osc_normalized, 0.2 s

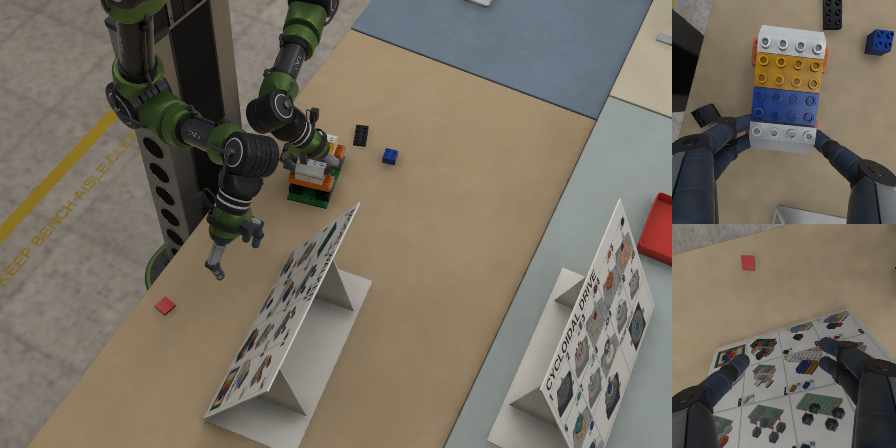R 314 -328 232, 0 0 -100, -2 100 0, 76, tips 0 -47 145, 12 46 146, -12 46 146. L 236 16 98, -10 23 -97, 94 35 -1, 57, tips 0 35 143, 12 -38 146, -12 -39 146. Base. Camera 941 -926 1536, -32 48 -82, 81 58 2

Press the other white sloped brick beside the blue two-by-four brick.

[0.001, -0.002, -0.002, 0.000, 0.000, 0.000, -0.20, 0.000, 0.000, 0.000, 0.000, 0.000, 0.000, 0.000, 0.000, 0.000, -0.001, 0.001, 0.047, 0.000, 0.000, 0.000, 0.34, 0.000, 0.000, 0.000, 0.000, 0.000, 0.000, 0.000, 0.000, 0.000, 0.000, 0.000, 0.000]
